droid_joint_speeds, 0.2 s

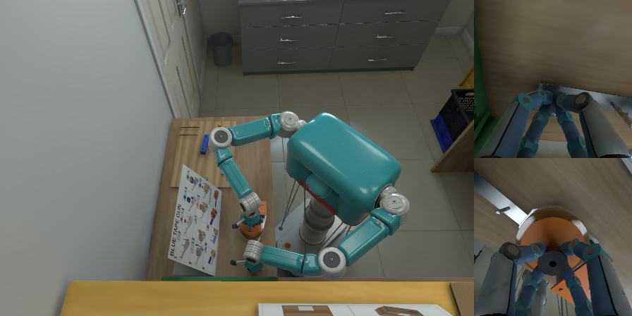R joints 93 45 -89 108 94 -74 -143, 414 -117 92, 0 0 -100, -73 -69 1, 28, tips 0 -21 123, 21 0 123, 0 21 124, -21 0 123. L joints 86 17 -84 61 -90 77 -18, 522 21 24, 0 0 -100, 20 -98 0, 0, tips 0 7 123, 8 0 123, 0 -6 122, -6 0 123. Torso joints 406. Camera 773 310 1476, -33 -44 -83, -75 66 -5

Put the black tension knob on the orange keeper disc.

[-0.03, -0.02, -0.01, -0.02, -0.03, 0.02, 0.00, 0.90, 0.000, 0.000, 0.000, 0.000, 0.000, 0.000, 0.000, 0.000, 0.000, 0.000, 0.000, 0.000, 0.00, 0.00, 0.00, 0.00, 0.00, 0.00, 0.00, 1.00, 0.000, -0.005, -0.001, 0.000, 0.000, 0.000, 0.000, 0.005, 0.000, 0.000, 0.000, 0.000, 0.000]
